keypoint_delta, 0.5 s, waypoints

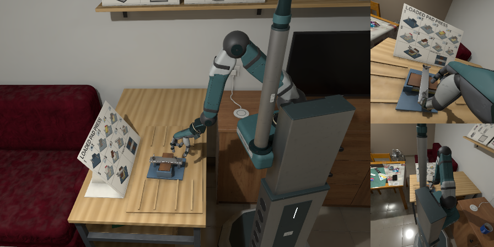R -68 970 988, -16 95 -27, -88 -1 48, 30, tips 15 15 124, 15 78 125, 7 43 74. Base. Camera 1099, -3 63 78, 100 4 0

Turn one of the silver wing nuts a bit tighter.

R533416485515509537516506517t500500500i500500500m500500499 B500500500
